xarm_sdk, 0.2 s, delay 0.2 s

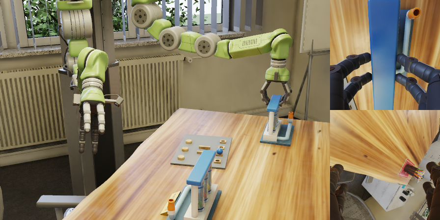R 556 -524 237, 50 -50 -71, 66 -30 68, 126, tips 18 -74 147, 18 74 147, -18 74 147, -18 -74 147. L 678 332 149, -1 0 -100, 94 33 -1, 37, tips 19 24 145, 18 -29 146, -18 -28 146, -18 25 146. Base. Camera 1360 -1113 652, -63 70 -33, 75 66 -3
right.set_servo_cartesian([555.8, -524.3, 236.7, 135.9, 10.6, 55.6])
right.set_gripper_position(850)
right.move_thumb(18.5, -73.9, 146.7)
right.move_index(18.4, 73.7, 146.7)
right.move_middle(-18.4, 73.7, 146.7)
right.move_ring(-18.4, -73.7, 146.7)
left.set_servo_cartesian([677.5, 332.1, 149.2, -179.3, -0.5, 109.2])
left.set_gripper_position(252)
left.move_thumb(18.8, 24.4, 145.2)
left.move_index(18.4, -29.0, 145.9)
left.move_middle(-18.4, -28.4, 145.7)
left.move_ring(-18.4, 25.1, 145.6)
base.move(0.0, 0.0, 0.0)

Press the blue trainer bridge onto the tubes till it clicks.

right.set_servo_cartesian([555.7, -524.4, 236.4, 135.9, 10.5, 55.6])
right.move_thumb(18.5, -73.8, 146.7)
right.move_index(18.4, 73.6, 146.7)
right.move_middle(-18.4, 73.6, 146.7)
right.move_ring(-18.4, -73.6, 146.7)
left.set_servo_cartesian([677.0, 331.6, 150.6, -179.2, -0.6, 109.2])
left.set_gripper_position(358)
left.move_thumb(18.8, 34.7, 145.4)
left.move_index(18.4, -37.1, 146.2)
left.move_middle(-18.4, -36.5, 146.0)
left.move_ring(-18.4, 36.1, 145.8)
